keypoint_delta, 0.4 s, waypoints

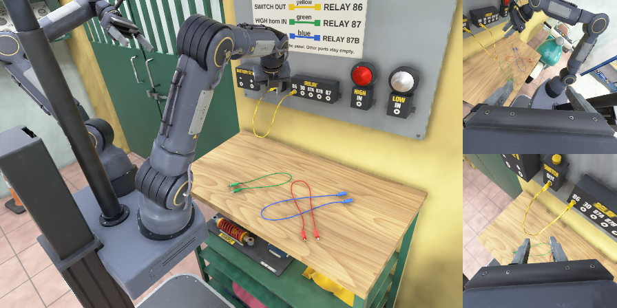R 81 422 1011, -2 86 51, 100 0 4, 40. L -332 217 1033, 61 58 -54, -35 -42 -84, 110. Base. Camera 783, -7 54 84, 99 13 0

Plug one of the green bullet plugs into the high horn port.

R495541459454500460439500513 L500500500 B500500500
